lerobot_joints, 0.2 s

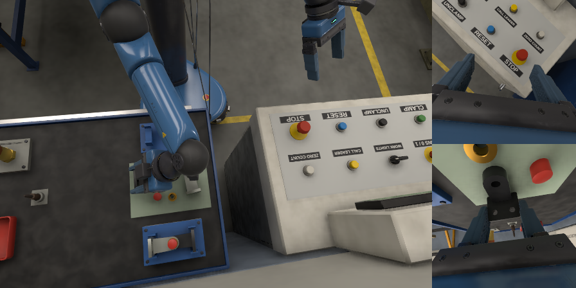R joints -5 32 57 -39 -102 105, 585 -307 40, -15 -63 -76, 97 -24 0, 50. L joints -4 0 132 -15 -95 -163, 511 244 193, 61 22 -76, 34 -94 0, 94. Torso joints 835. Base. Camera 721 -206 676, -23 20 -95, 39 92 10
{"right_j1.pos": -5.1, "right_j2.pos": 32.0, "right_j3.pos": 57.4, "right_j4.pos": -38.6, "right_j5.pos": -101.5, "right_j6.pos": 104.9, "right_grip.pos": 53, "left_j1.pos": -4.1, "left_j2.pos": 0.1, "left_j3.pos": 132.5, "left_j4.pos": -15.3, "left_j5.pos": -94.8, "left_j6.pos": -162.6, "left_grip.pos": 100, "t1.pos": 835.3, "forward.pos": 0.0, "left.pos": 0.0, "turn_left.pos": 0.0}

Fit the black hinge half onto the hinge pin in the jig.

{"right_j1.pos": -5.4, "right_j2.pos": 30.8, "right_j3.pos": 61.1, "right_j4.pos": -39.1, "right_j5.pos": -102.7, "right_j6.pos": 102.4, "right_grip.pos": 42, "left_j1.pos": -4.0, "left_j2.pos": 0.0, "left_j3.pos": 132.6, "left_j4.pos": -15.3, "left_j5.pos": -94.8, "left_j6.pos": -162.6, "left_grip.pos": 100, "t1.pos": 835.3, "forward.pos": 0.1, "left.pos": 0.1, "turn_left.pos": 0.0}
